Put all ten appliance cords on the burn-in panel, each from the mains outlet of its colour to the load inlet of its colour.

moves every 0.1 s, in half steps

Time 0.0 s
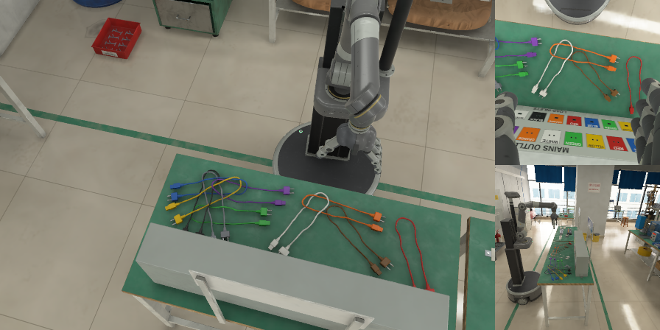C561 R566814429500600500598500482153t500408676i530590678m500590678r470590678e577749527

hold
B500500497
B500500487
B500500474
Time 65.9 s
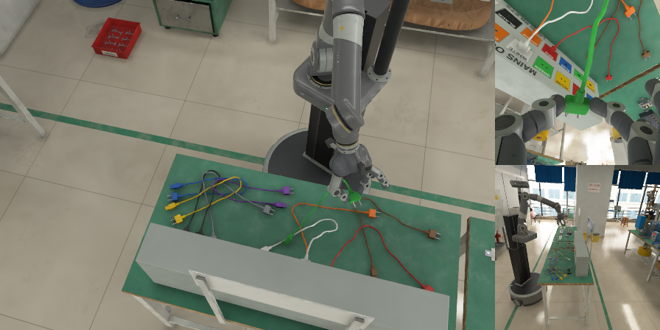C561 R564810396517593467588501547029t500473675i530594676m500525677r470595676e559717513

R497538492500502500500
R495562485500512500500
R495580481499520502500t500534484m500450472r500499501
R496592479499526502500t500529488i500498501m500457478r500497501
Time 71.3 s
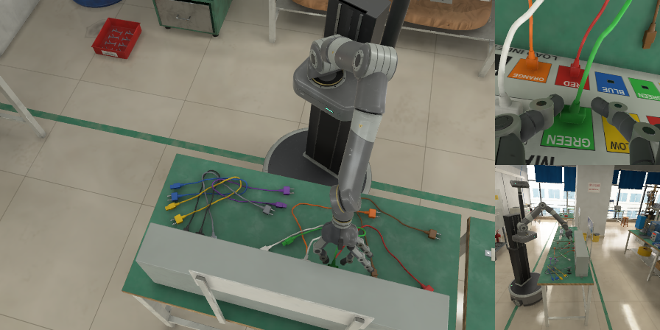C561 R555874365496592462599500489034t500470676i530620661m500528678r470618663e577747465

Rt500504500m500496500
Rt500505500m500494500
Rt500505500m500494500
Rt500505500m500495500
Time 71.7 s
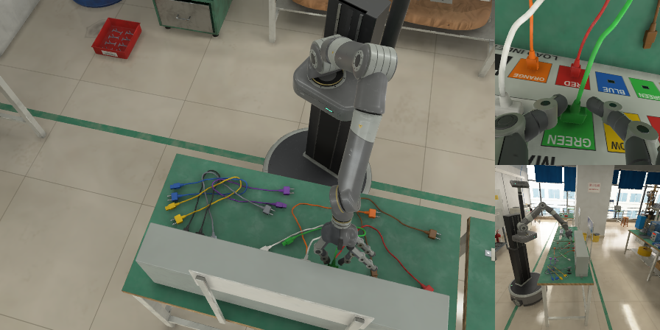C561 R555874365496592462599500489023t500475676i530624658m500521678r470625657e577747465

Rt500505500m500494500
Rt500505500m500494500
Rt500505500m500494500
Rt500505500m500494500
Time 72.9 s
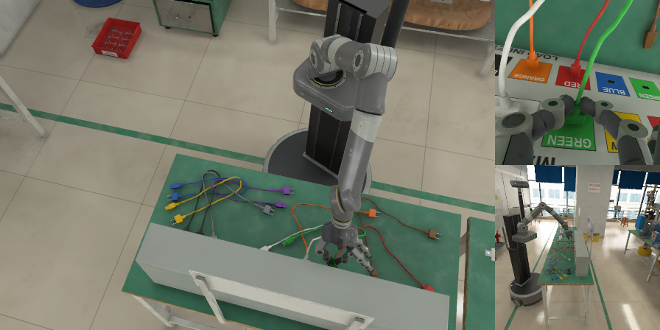C561 R555874365496592462599500489003t500484675i530613667m500511677r470613667e577747465

R499498497i500495503r500494504
Ri500496503r500498501
R500498496
R498498490
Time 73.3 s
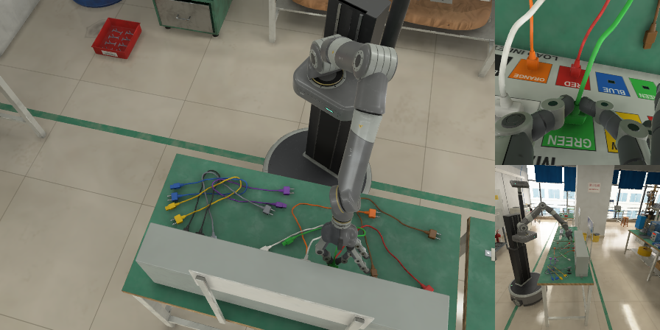C561 R555874365496593463599500489003t500484675i530607671m500511677r470604673e577747464

R496498483
R495498476
R493496471
R493496466r500505497
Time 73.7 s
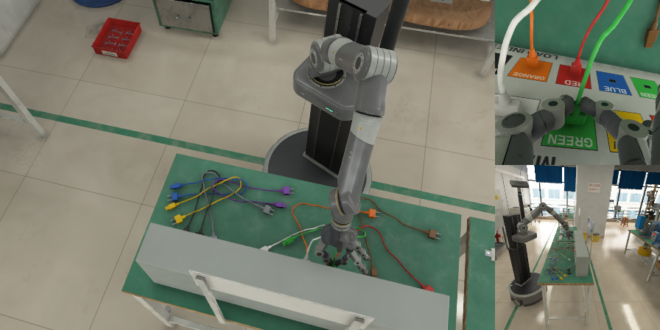C561 R555875363496593464599500489003t500485675i530608670m500511677r470603673e577749463

R494496469
R492496468
hold
hold
R497496486
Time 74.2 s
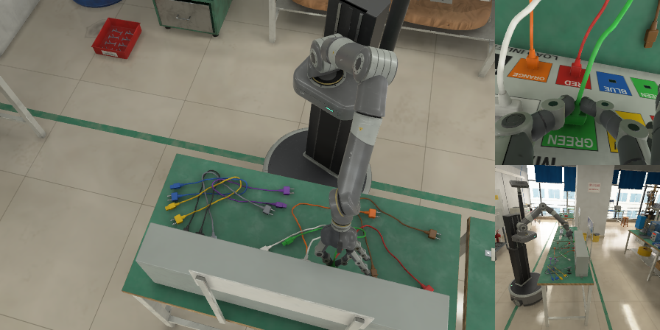C561 R555875363496593464599500488003t500485675i530608670m500511677r470608670e578750462

R502496501t500533481m500450464
R503496503t500526487i500504497m500461476r500504497
R501496503t500509496i500510493m500485492r500510493
Rt500497500m500505500
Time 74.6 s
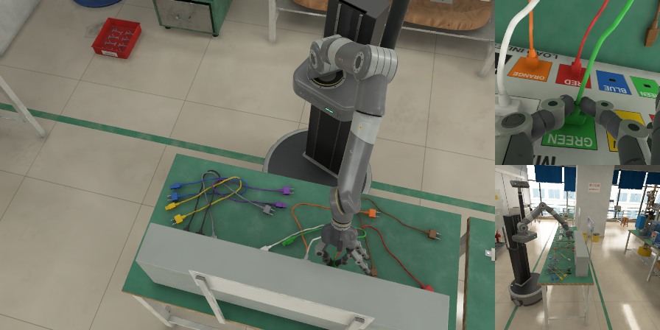C561 R555874364496592462599500489004t500484675i530610669m500511677r470610669e578748464

Rt500495501i500515487m500507501r500515487
Ri500512490m500507501r500512490
R500496504t500494501m500507501
R498480521t500485500i500505496m500512500r500505496
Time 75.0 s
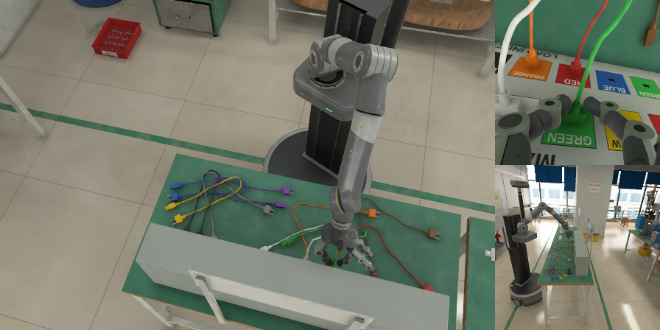C561 R555874364496592462599500489017t500479676i530623659m500519678r470623659e578747464

R490462539500502500500t500484500i500502498m500514500r500502498
R464464554500512500500t500489500
R436482560500524500500t500501500m500499500
R418506556502528501500m500496500e480482516
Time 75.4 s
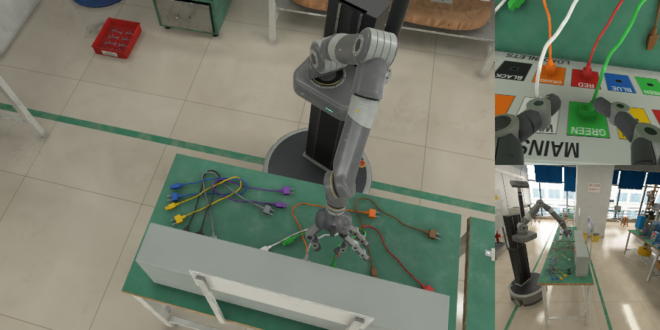C561 R547867375493592462598500480042t500466676i530624657m500531678r470624657e577740472

R412522554503526499500e471492503
R416528560501526498500e473494502
R424526568500526500500e475490507
R431524575502524501500e472488510
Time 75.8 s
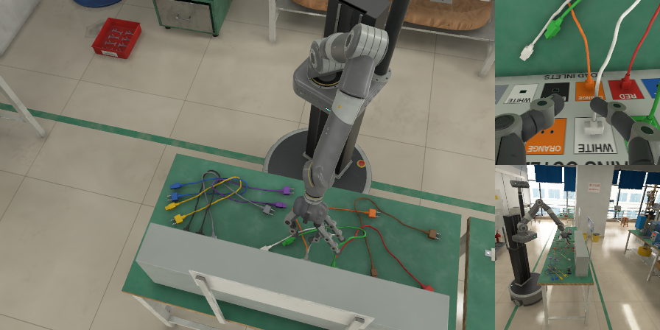C561 R529872388486592465592499461034t500470676i530625657m500527678r470625657e570737473

R432526580502524501500
R432528578500524500500
R434534574500524500500
R436550553502524501500
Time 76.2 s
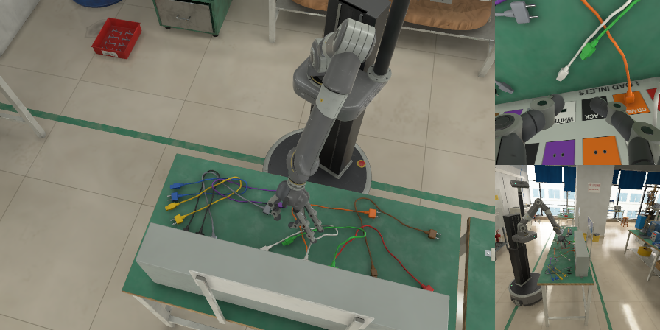C561 R513879405480592468583499444034t500470676i530625657m500527678r470625657e561735475

R443570526503524499500
R461586490501520498500
R475590461500512500500
R483584447
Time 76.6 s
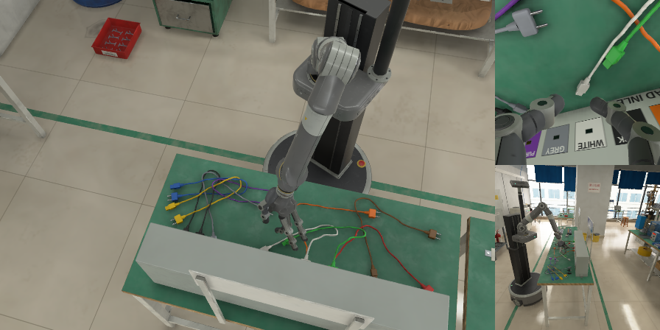C561 R504897404476593472574499433034t500470676i530625657m500527678r470625657e552747463

R487572443
R488554451
R491534464
R496514479
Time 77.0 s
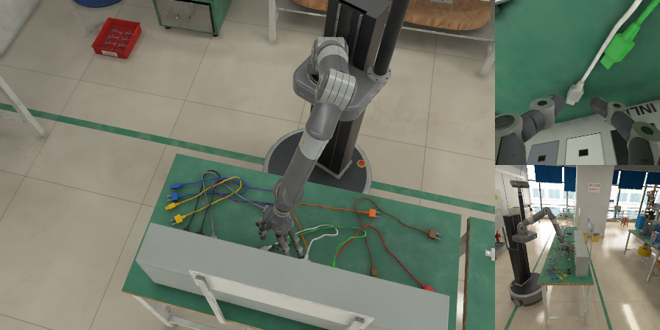C561 R501910394476593473574499433034t500470676i530625657m500527678r470625657e551761453

hold
hold
hold
R495510496
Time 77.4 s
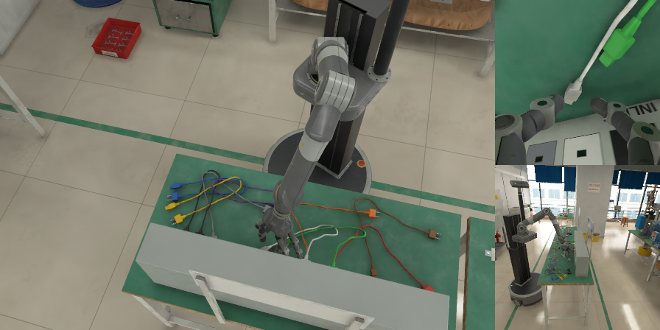C561 R501910393476593472574499433034t500470676i530625657m500527678r470625657e550761452

R490522493500498500500
R488528493
R490526493500498500500
R493524497
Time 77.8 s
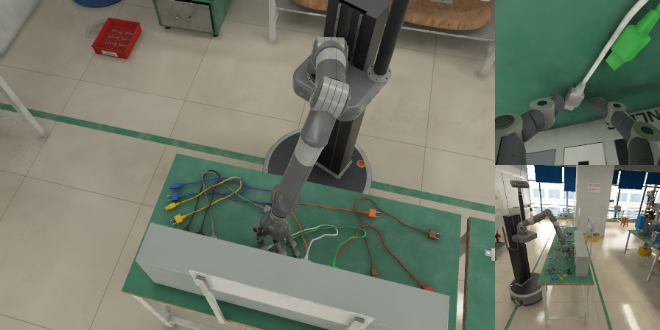C561 R499915392476593472575499434034t500470676i530625657m500527678r470625657e547766450

R496518498
R498510499
R500502500
hold
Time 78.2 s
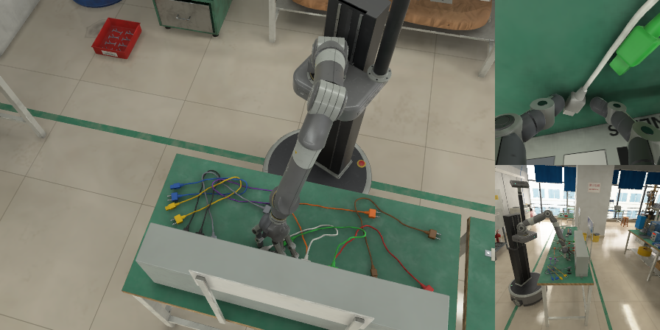C561 R498918392476593472575499434033t500471676i530625657m500527678r470625657e545768449

hold
Rt500504500m500495500
Rt500505500
Rt500505500m500495500
Rt500505500m500495500
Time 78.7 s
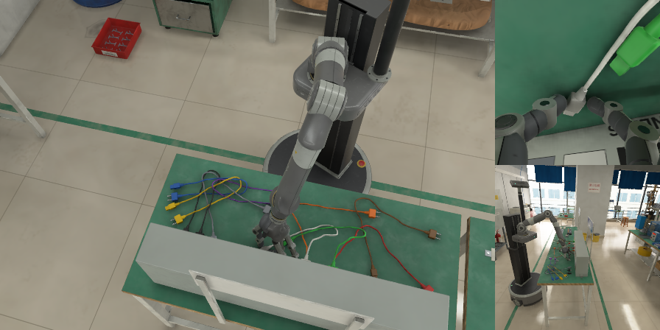C561 R498918392476593472575499434025t500474676i530625657m500522678r470625657e545767449

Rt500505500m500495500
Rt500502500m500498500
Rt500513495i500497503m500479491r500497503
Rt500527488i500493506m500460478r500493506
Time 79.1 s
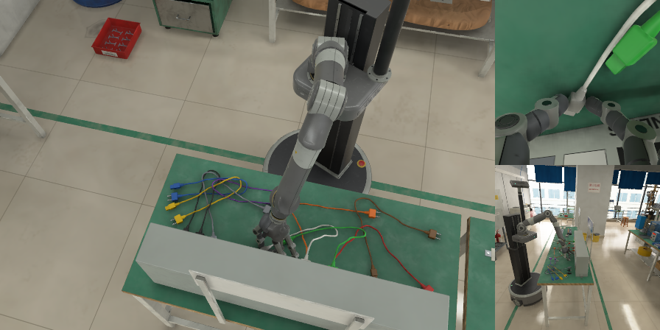C561 R498918392476593472575499434020t500476676i530624657m500519678r470624657e545767449

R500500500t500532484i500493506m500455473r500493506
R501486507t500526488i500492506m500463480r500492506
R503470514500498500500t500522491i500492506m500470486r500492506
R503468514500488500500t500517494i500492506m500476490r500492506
